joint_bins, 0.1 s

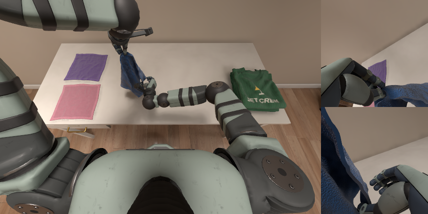R joints 70 7 70 93 -5 82 -6, 540 95 973, 62 61 -50, 70 -72 -1, 38, tips 13 15 104, 17 65 105, 4 65 105, -10 65 102. L joints 145 10 47 105 69 -7 24, 531 154 1197, 8 6 -100, -84 -53 -9, 0, tips 10 -29 105, 18 -40 105, 2 -42 107, -10 -38 102. Torso joints 837. Base. Head 0 66. Camera 115 0 1546, 41 0 -91, 0 -100 0

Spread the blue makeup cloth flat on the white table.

128 128 128 128 128 128 128 96 128 128 128 128 127 128 128 127 128 128 127 128 128 128 128 128 128 128 128 0 128 128 128 128 128 128 128 128 128 128 128 128 128 128 128 128 128 128
